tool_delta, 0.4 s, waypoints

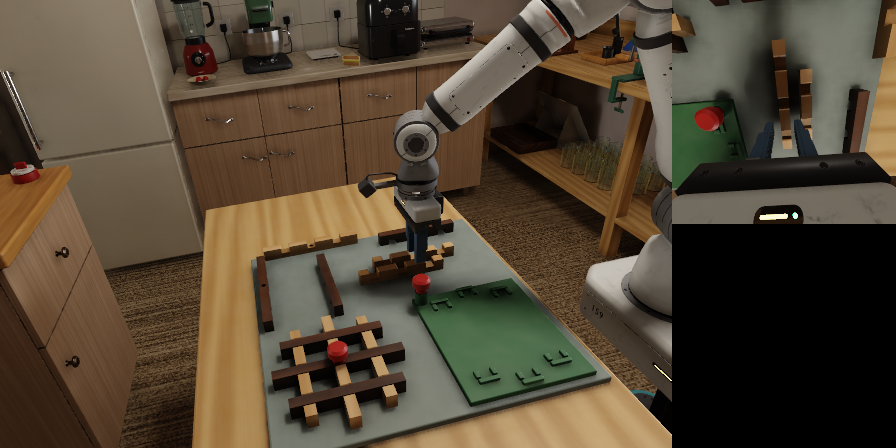R 108 491 715, 0 100 0, -21 0 98, 28. Base. Camera 554, -4 51 86, 100 9 0

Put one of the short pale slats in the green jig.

R503503531500500500497 B500500500
